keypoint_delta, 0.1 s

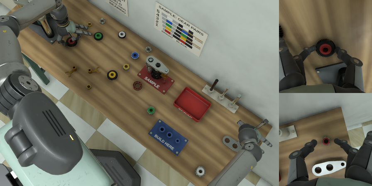R 506 1403 317, 35 88 31, 65 1 -76, 47, tips 0 -33 145, 23 103 129, 0 32 146, -23 103 129. L -354 1428 800, 5 100 -8, -87 0 -50, 50, tips 0 35 145, 23 -102 130, 0 -33 147, -23 -102 130. Base. Camera 1448, 0 94 34, 100 0 0

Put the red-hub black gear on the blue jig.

R500500500497499503503499496t500500501i500500500m500500500r500500500 L514487486515499508486499491t500482496i500505504m500524493r500505504 B500500500
